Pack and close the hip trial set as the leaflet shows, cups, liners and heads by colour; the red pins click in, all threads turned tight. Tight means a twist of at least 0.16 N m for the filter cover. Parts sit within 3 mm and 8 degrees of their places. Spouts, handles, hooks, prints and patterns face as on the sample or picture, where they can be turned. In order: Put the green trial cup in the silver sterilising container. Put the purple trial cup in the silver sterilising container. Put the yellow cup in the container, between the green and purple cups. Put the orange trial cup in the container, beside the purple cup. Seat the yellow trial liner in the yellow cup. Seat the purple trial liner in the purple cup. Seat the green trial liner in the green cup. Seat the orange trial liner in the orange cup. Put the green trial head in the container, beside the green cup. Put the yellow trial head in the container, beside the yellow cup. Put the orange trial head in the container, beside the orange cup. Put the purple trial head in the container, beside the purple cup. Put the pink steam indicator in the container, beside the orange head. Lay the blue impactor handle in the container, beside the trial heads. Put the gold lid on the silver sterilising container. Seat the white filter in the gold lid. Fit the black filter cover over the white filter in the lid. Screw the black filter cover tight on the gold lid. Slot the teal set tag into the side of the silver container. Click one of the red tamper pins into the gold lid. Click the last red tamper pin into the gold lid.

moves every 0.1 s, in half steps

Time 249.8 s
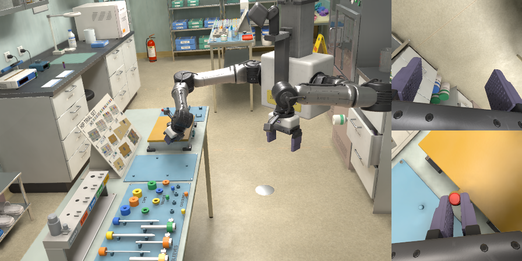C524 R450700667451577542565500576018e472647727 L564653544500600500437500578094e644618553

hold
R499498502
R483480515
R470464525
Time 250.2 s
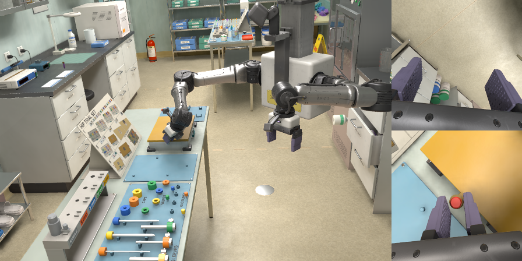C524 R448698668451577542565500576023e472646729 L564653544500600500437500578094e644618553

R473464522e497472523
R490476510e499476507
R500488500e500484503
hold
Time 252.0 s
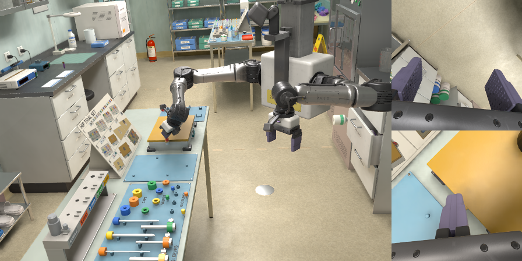C524 R446694670451577541565500576000e472642731 L564653544500600500437500578094e644618553

R502524501
R502528501
hold
R500524503
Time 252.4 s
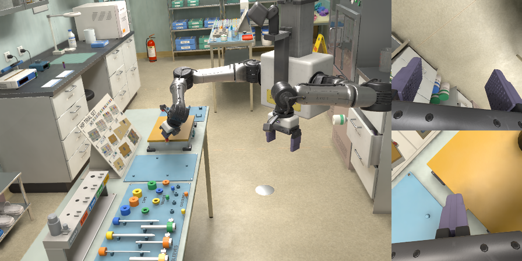C524 R446695670451577542565500576000e472642731 L563653544500600500437500578094e644618553

R500516503
R500506503
R502500501
R500496500500500500522
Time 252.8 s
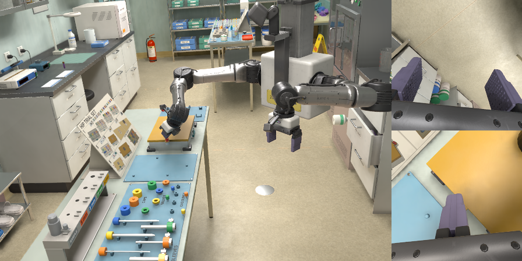C524 R446695670451577542565500576000e472642731 L564653544500600500437500578094e645618553

R500496500
hold
hold
hold
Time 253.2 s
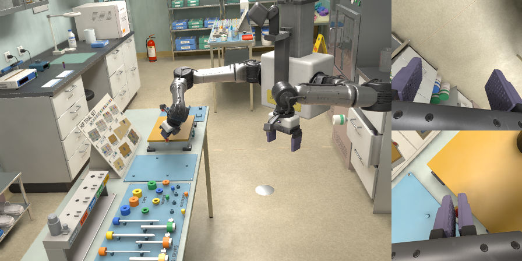C524 R446694670451577542565500576008e472642731 L564653544500600500437500578094e644618553

hold
hold
R500506500
R500512500
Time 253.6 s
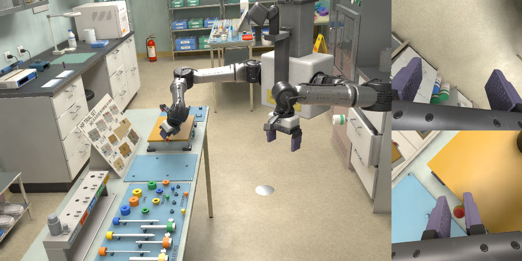C524 R446695670451577542565500576022e472642731 L564653544500600500437500578094e644618553

R500516500
R500514500
hold
hold
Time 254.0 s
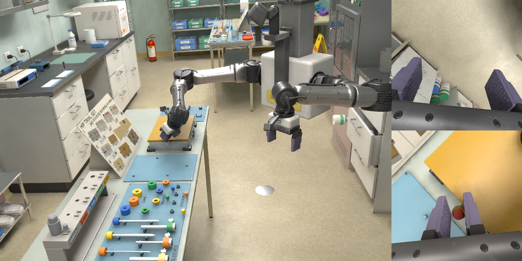C524 R446697670451577542565500576022e472644731 L564653544500600500437500578094e644618553

hold
R500500500500500500478
hold
hold
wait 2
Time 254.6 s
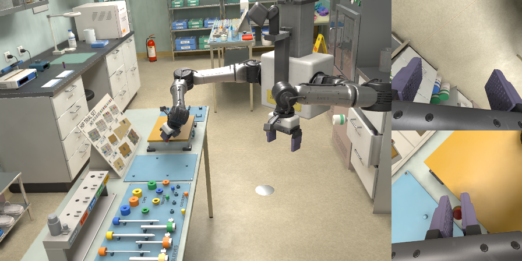C524 R446697670451577542565500576015e472644731 L564653544500600500437500578094e644618553

hold
hold
R500498500
hold
hold
R500498500500500500510
R500498500500500500507
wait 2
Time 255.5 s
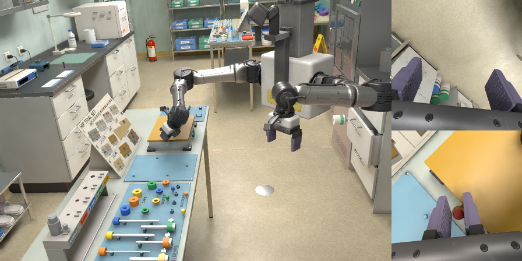C524 R446697670451577541565500576025e472643731 L564653544500600500437500578094e644618553

hold
hold
R500490500
R500470500e500480503 Le502500501
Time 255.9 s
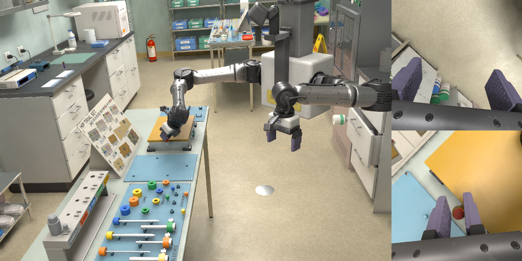C524 R446697670451577542565500576022e472643731 L564653544500600500437500578094e644618553

R498454516498490499504e499468533
R491446544497474495500
R485452573495458491500
R482468593493446487500
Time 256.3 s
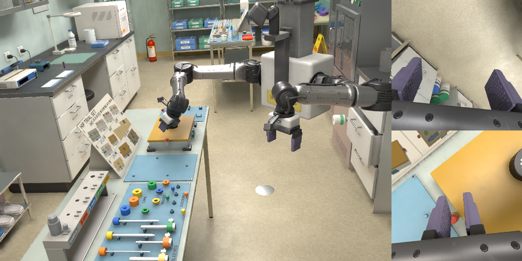C524 R445687676448579534555500583022e472637744 L564653543500600500437500578094e644618553

R483484602494438485500
R483492604496436486500
R485498606497436485500
R485500606500438484500
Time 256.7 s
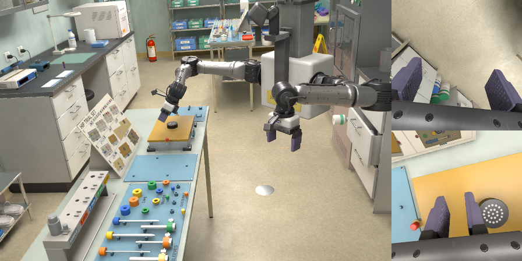C524 R441684699448585505509500600026e482638777 L564653544500600500437500578094e644618553

R485502606502438484500
R485502606502436484500
R487502607505436484500
R488502608507436485500
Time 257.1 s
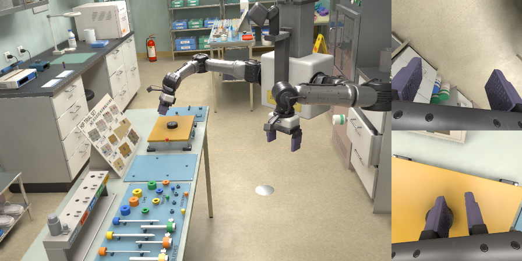C524 R438684721461591485465500594026e497642799 L564653544500600500437500578094e644618553

R488502608508436486500
R487502610510434487500
R487502610512434489500
R487500610513436490500e528510520
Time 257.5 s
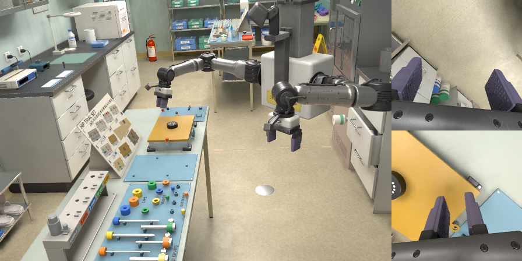C524 R436685744478595477427500569026e507643809 L564653544500600500437500578094e644618553

R487500612515436491500e520510513
R487502612515436491500e512506507
R486502614515436494500e506502505
R484504613517434495500
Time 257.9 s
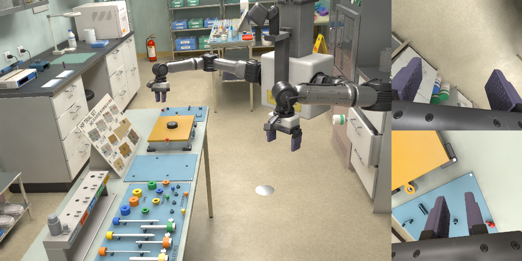C524 R434685764493598479407501536026e510645811 L564653544500600500437500578094e644618553

R486510614517436498500
R486516611517436501500
R485530608519438502500
R485544603518442504500
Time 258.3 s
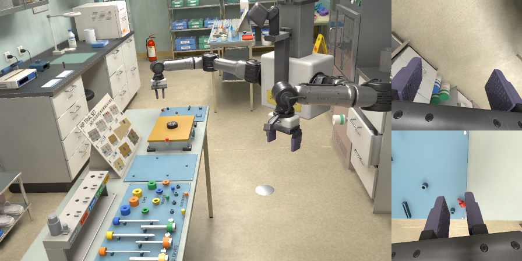C524 R431688790501599490401500486026e510644811 L564653544500600500437500578094e644618553

R485558593515448504500
R487568574512458504500
R490566554509468505500
R493560535508478503500
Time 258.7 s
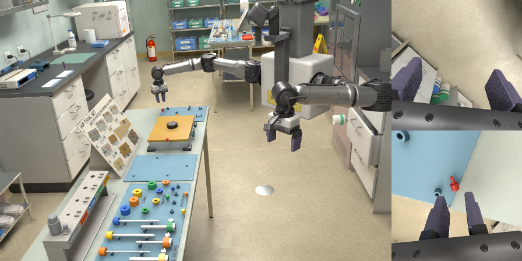C524 R429699805501600497409500459026e509645810 L564653544500600500437500578094e644618553

R495546522504488501500
R496532512503494502500
R498518506502496501500
hold
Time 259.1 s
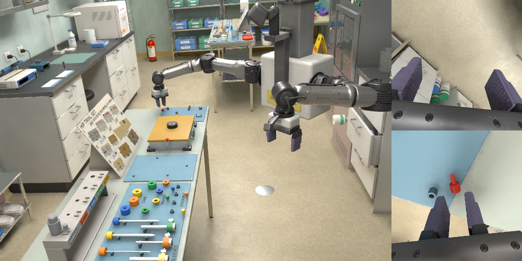C524 R428708809500600500413500451026e508645809 L564653544500600500437500578094e644618553

hold
hold
R500512497
R500524497
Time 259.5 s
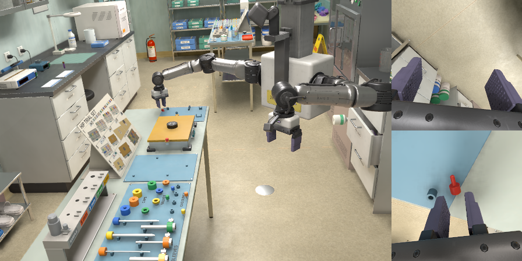C524 R428710809500600500413500451026e508645809 L564653544500600500437500578094e644618553

R501530498
R500528500
R500522500
R500516500
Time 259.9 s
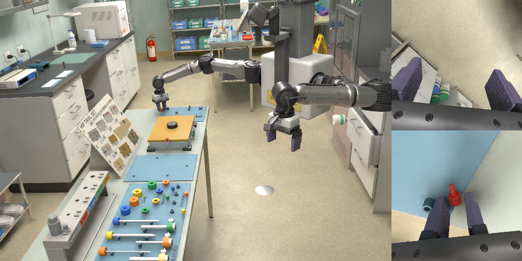C524 R428715809500600500413500451026e506645808 L564653544500600500437500578094e644618553

hold
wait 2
R498500499500500500474
hold
hold
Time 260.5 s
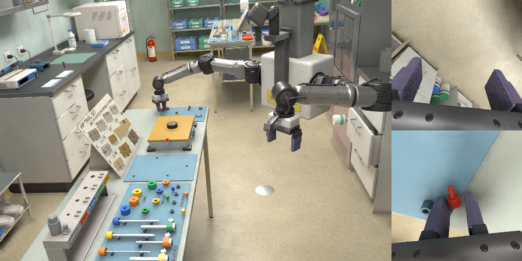C524 R428716809500600500413500451026e506645807 L564653544500600500437500578094e644618553

hold
hold
hold
hold
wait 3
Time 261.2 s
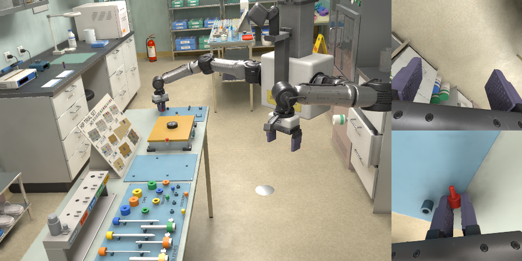C524 R428716809500600500413500451015e506645807 L564653544500600500437500578094e644618553

R500482500
R501458498502498501500
R505430491506488505500
R510414485513478510500e539504528
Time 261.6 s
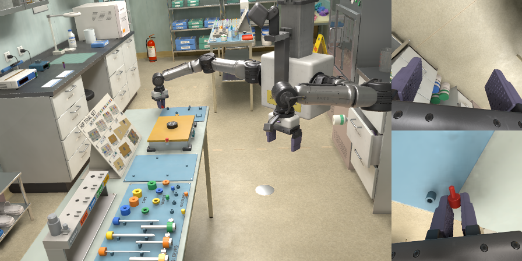C524 R428708808499600502415500448015e509645810 L564653544500600500437500578094e644618553

R515416471522464517500e548512533
R520430462528452522500e554510535
R521446455529444528500
R519462457525444530500
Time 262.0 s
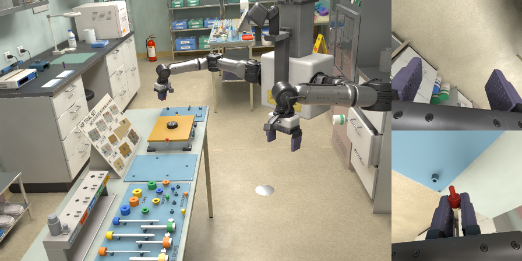C524 R431693801480597517435500424015e519646817 L564653544500600500437500578094e644618553

R519472454522444533500
R520478452518444535500e556512526
R520484449513444538500e563516527
R518488448510444539500e564516525
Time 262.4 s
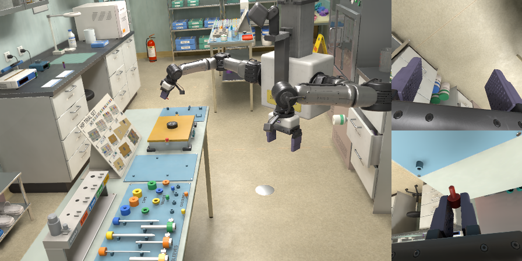C524 R435687791450585516470500405015e531648822 L564653544500600500437500578094e644618553

R520492447507444539500e564514523
R520492447503444541500e560518517
R521494445498444542500e560520515
R524494445493444541500e557516512
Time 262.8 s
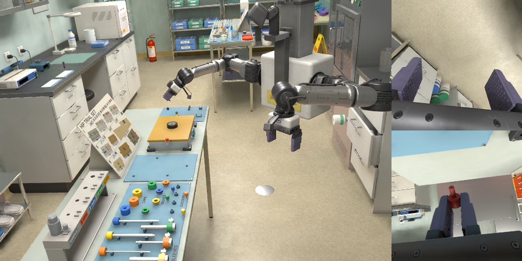C524 R439686780426567493509500400015e543652826 L564653544500600500437500578094e644618553

R525496443489444540500e551510510
R525496443487444538500e538482510
R525496443483444538500e512436507
R525496446480444535500e483402502
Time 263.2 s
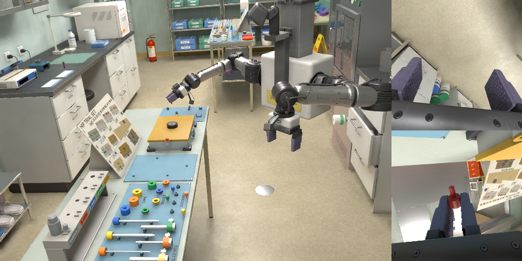C524 R445685768420543458547501412015e551648828 L564653544500600500437500578094e644618553

R528498446474444533500e462414493
R533502442472442529500
R531500448472448526500
R530506452473452522500
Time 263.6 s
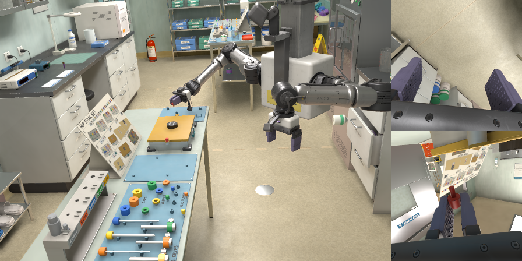C524 R451685757437516424577500436015e542636826 L564653544500600500437500578094e644618553

R524512463476462517500
R518518474481472511500
R510520485491484505500
R503518492
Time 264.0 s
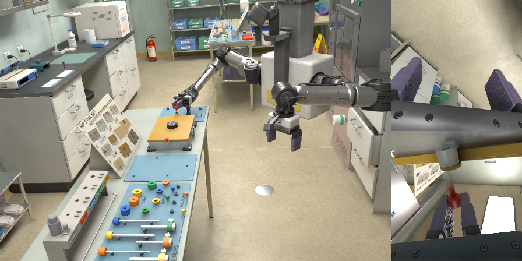C524 R455687751453501412588500453015e534639824 L564653544500600500437500578094e644618553

R498512499
hold
R500500500
hold
hold
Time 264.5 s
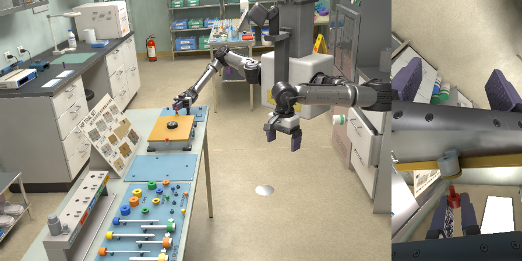C524 R455689751454500411589500454015e533640823 L564653544500600500437500578094e644618553

R501506498
R505514497
R504518495
R501520498
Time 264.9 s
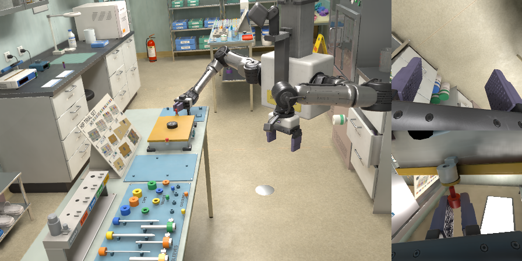C524 R456692750454500411589500454015e533640823 L564653544500600500437500578094e644618553

R500516500
R500514500
hold
R500504500
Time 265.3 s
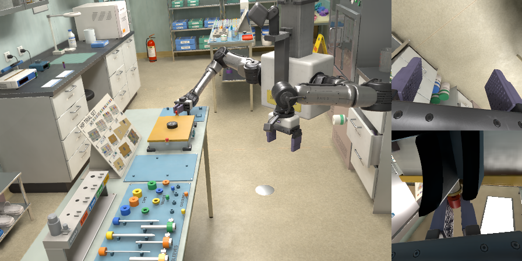C524 R455694750454500411589500454015e531641822 L564653544500600500437500578094e644618553

hold
hold
R500506500
R500512500
R500514500
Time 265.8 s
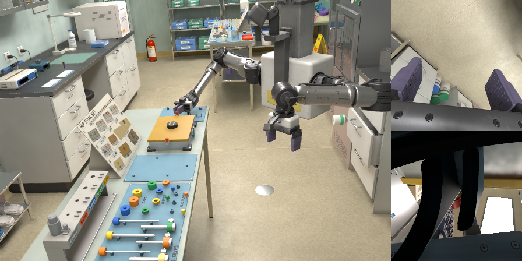C524 R455696750454500411589500454015e530642822 L564653544500600500437500578094e644618553

R500514500
R502514501
R502516501
hold
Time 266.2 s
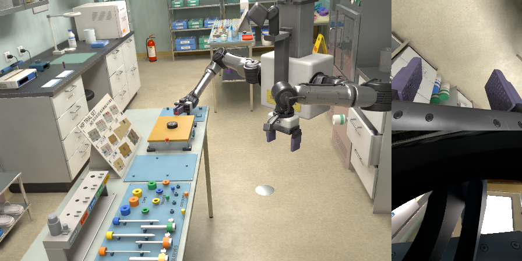C524 R455696750454499411589500454015e530642822 L564653544500600500437500578094e644618553

hold
R503508500
R503504500
R503500500
R503498500
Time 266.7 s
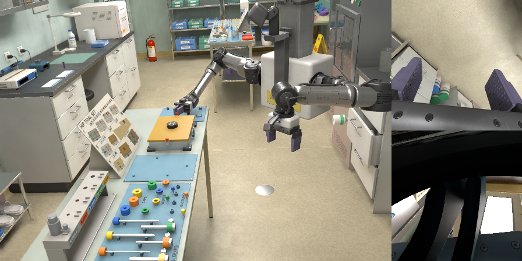C524 R455696750454500411589500454015e530642822 L564653544500600500437500578094e644618553

hold
hold
R503498500500498500510
R503498500500498500507
hold
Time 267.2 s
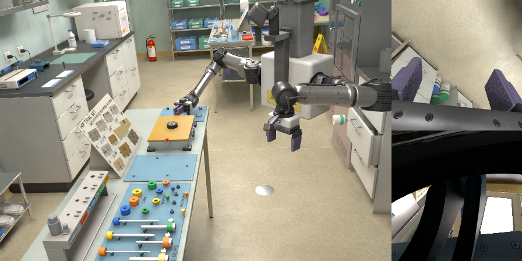C524 R455696750454500411589500454015e530642822 L564653544500600500437500578094e644618553

hold
hold
hold
R497488500
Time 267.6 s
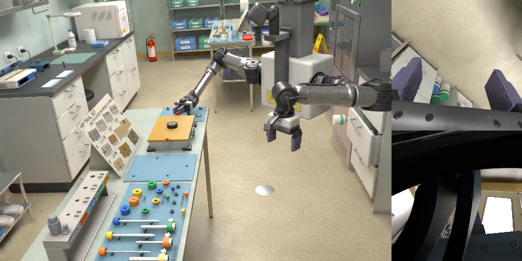C524 R456696750455500411589500455022e530642822 L564653544500600500437500578094e644618553

R497470500
R500444500500500500540
R503418500501500498540
R507400498505500497540
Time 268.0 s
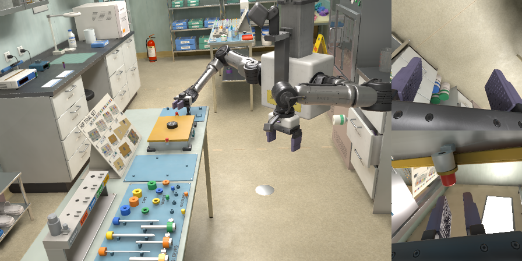C524 R456686750455501411589500455022e535638824 L564653544500600500437500578094e644618553

R514394496512500494540
R522414492520500491540
R530454491527500486540
R533488488531500484540
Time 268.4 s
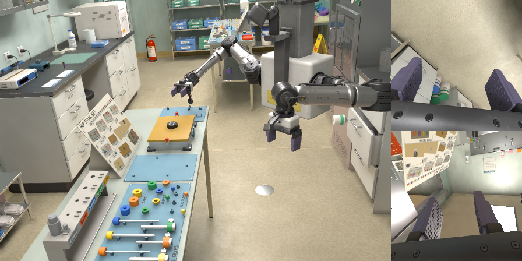C524 R460669749455516412589500454053e544624825 L564653544500600500437500578094e644618553

R533504488531500484540
R529508490528500487532
R523510493522500489500
R517508495516500492500
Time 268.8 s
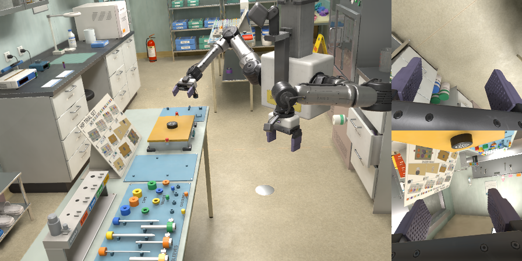C524 R466670746457537418589500454089e545610821 L564653544500600500437500578094e644618553

R512506497509500495500
R506502499505500497500
R503502500
hold
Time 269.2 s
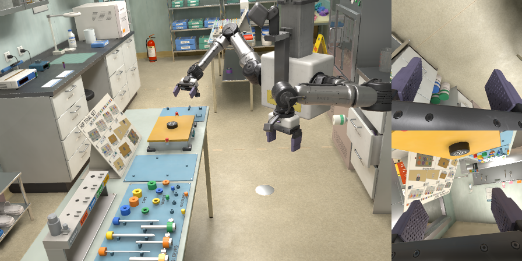C524 R467671746458543420589500454094e545606819 L564653544500600500437500578094e644618553

hold
hold
hold
hold
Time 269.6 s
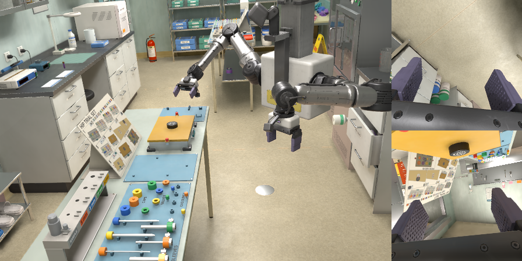C524 R467671746459542420589500454094e545606819 L564653544500600500437500578094e644618553

hold
hold
hold
hold
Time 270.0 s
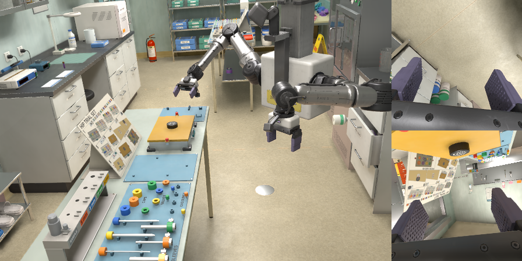C524 R467671746459542419589500454094e545606819 L564653544500600500437500578094e644618553

done
